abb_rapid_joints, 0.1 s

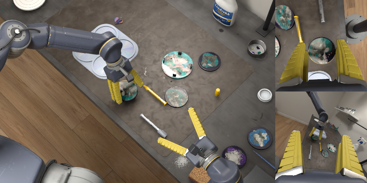R joints -10 28 42 116 -97 99 -107, 403 -401 275, 56 82 -7, 79 -51 34, 110. L joints 82 -6 -121 57 -67 58 -90, 584 -178 54, -22 -36 -91, -86 51 0, 88. Camera -208 -490 1634, 45 16 -88, 29 -96 -2
T_ROB_R: MoveAbsJ [-10.4,27.6,41.6,116.3,-97.0,98.8,-106.8], vmax, fine, tool0;
T_ROB_R: g_MoveTo 110.1;
T_ROB_L: MoveAbsJ [82.1,-6.4,-121.4,57.3,-67.4,58.4,-89.6], vmax, fine, tool0;
T_ROB_L: g_MoveTo 88.0;

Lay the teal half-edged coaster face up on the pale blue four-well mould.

T_ROB_L: MoveAbsJ [83.2,-3.3,-121.3,58.3,-67.1,55.1,-81.3], vmax, fine, tool0;
T_ROB_L: g_MoveTo 83.0;
